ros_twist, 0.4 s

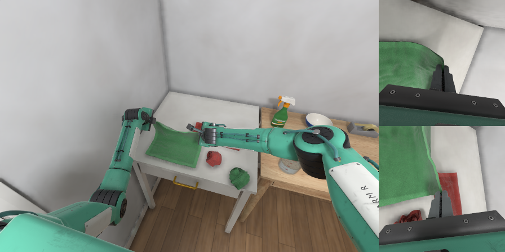R 761 142 916, 63 37 -68, 73 0 68, 2. L 778 414 918, 68 -1 -73, 73 0 68, 3. Base. Head 16 44. Camera 137 25 1585, 69 20 -70, 28 -96 0

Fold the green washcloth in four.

right_twist: {linear: {x: -0.071, y: 0.006, z: -0.039}, angular: {x: 0.02, y: 0.03, z: 0.00}}
right_gripper: {position: 0.000}
left_twist: {linear: {x: -0.072, y: 0.005, z: -0.039}, angular: {x: -0.01, y: 0.04, z: 0.00}}
left_gripper: {position: 0.001}
cmd_vel: {linear: {x: 0.000, y: 0.000}, angular: {z: 0.000}}
head: {pan: 0.00, tilt: 0.00}
